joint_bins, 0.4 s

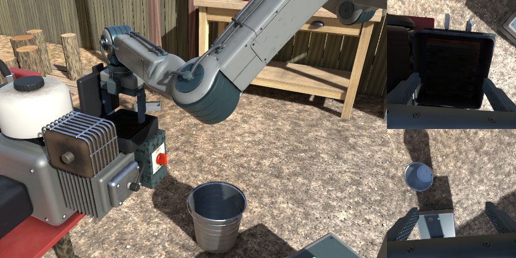R joints 47 0 67 0 -114 0, 725 -239 1084, 0 0 -100, 0 -100 0, 110. L joints 6 45 87 43 -92 -60, 494 561 943, 4 2 -100, -85 -53 -5, 105. Torso joints 930. Camera -335 834 1381, 74 -45 -50, -52 -85 0

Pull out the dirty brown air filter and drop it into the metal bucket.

128 128 127 128 128 128 255 130 126 124 126 127 126 242 128
